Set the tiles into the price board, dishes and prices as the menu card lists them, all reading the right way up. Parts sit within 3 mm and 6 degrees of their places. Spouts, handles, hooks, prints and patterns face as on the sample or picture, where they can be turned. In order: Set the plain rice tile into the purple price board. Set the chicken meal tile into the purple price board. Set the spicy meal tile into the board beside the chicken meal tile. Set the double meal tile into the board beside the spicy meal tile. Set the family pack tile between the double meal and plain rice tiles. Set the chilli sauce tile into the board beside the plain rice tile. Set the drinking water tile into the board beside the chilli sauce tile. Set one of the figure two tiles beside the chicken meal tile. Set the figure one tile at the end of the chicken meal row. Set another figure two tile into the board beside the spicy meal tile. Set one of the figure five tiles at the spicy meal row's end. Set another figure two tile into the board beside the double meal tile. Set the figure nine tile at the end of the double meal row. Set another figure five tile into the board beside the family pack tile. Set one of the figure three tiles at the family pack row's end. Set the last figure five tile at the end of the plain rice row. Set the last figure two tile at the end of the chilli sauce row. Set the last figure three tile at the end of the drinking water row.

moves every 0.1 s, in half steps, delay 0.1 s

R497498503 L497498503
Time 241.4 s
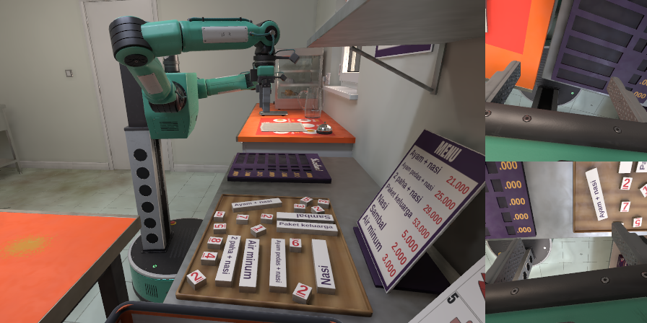C518 R517532466500600500502500400110e429484436 L527550578499600500502500400110e516516668

B499495500
B498483500
B496468500
B494456500
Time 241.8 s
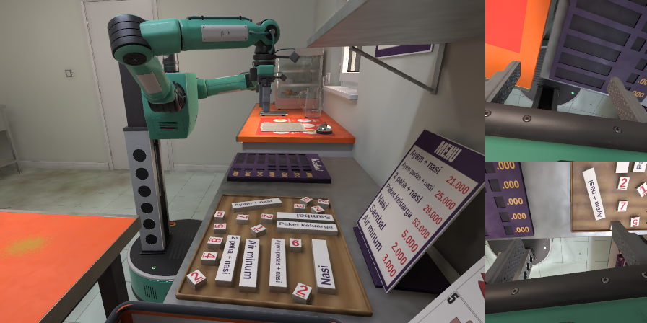C518 R516532461500600500502500400110e428484429 L526550573499600500502500400110e516515661

B493450500
B494451500
B495457500
B496470500
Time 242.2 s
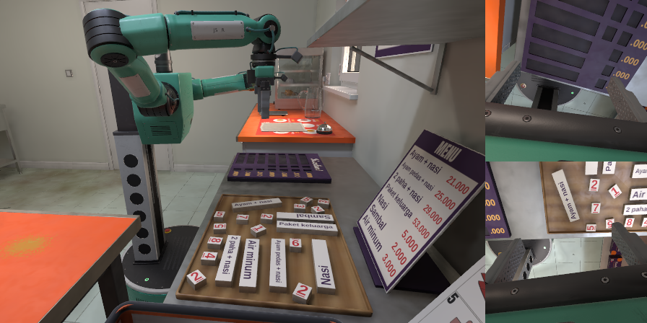C518 R514533439500600501502501400110e426484413 L524550552499600501502501400110e514515645

B498486500
L498498510
hold
hold
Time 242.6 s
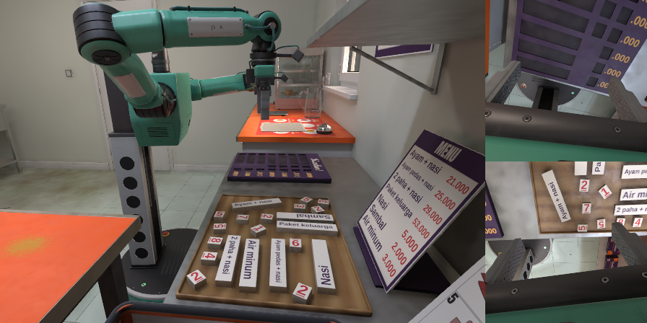C518 R514532436500600500503500400110e425483405 L524550548499600500502500400110e513516638

hold
hold
hold
hold
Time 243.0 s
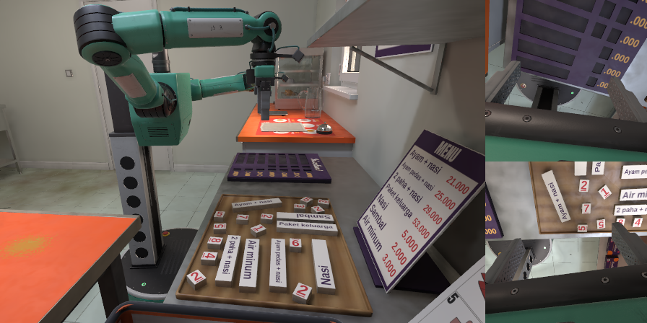C518 R514533434500600501502501400110e425484405 L523550547499600501502501400110e513515637

hold
hold
hold
R497498500
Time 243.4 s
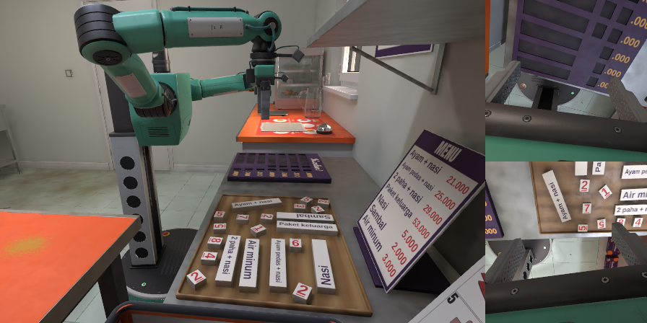C518 R514532435500600500502500400110e425484405 L524550547499600500502500400110e513516637

R496500498500504500500
R495502494501508499500
R492506488501512499500
R489510483503516500500
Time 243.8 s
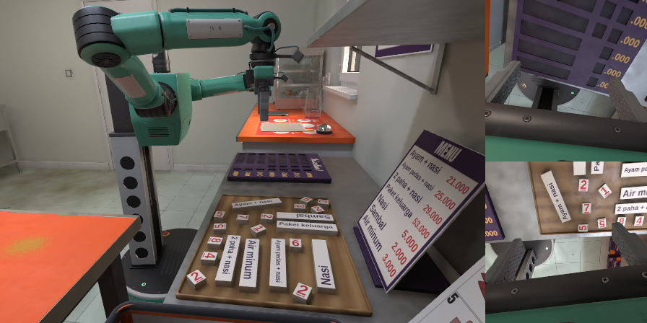C518 R513533433501600501497501400110e424486404 L524550547499600500502500400110e513516637

R489514480504520499500e487514493
R489518477504524499500e483518491
R487522474504528499500e483526488
R487528474507532499500e483530488
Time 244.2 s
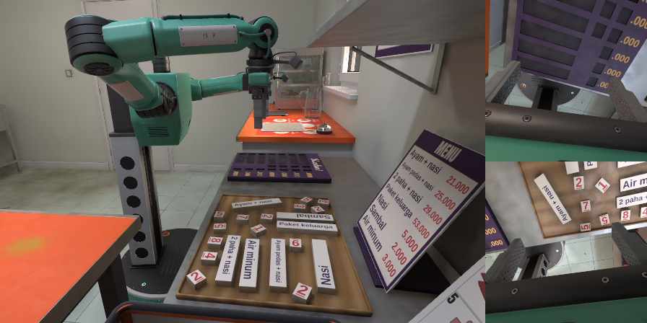C518 R511537428502600504482504402110e421489402 L524550547499600500502500400110e513515637

R487534474508534500500e485536487
R488538476507536502500e488546484
R489542480508536503500e491548484
R492548486511538503500e492550486
